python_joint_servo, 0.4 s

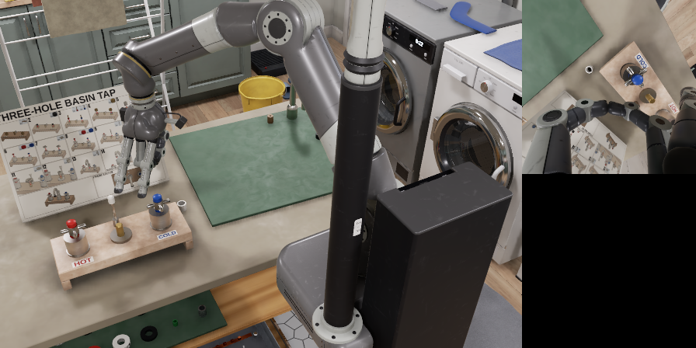R joints -13 32 24 89 -34 73 -116, 570 293 201, 0 0 -100, -71 70 0, 0, tips 0 -13 158, 30 119 162, 0 7 160, -30 121 160. Torso joints 813. Base. Camera -586 558 1054, 71 -35 -61, -45 -89 -2
arm.servo_j([-0.225, 0.552, 0.411, 1.560, -0.597, 1.276, -2.020])
arm.gripper.move(0.000)
arm.move_thumb(0.000, -0.013, 0.158)
arm.move_index(0.030, 0.119, 0.162)
arm.move_middle(0.000, 0.007, 0.160)
arm.move_ring(-0.030, 0.121, 0.160)
torso.move(0.813)
base.move(0.000, 0.000, 0.000)

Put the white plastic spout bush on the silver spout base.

arm.servo_j([-0.230, 0.559, 0.376, 1.573, -0.571, 1.243, -1.878])
arm.gripper.move(0.019)
arm.move_thumb(0.000, -0.026, 0.159)
arm.move_index(0.030, 0.124, 0.158)
arm.move_middle(0.000, 0.022, 0.160)
arm.move_ring(-0.030, 0.123, 0.158)
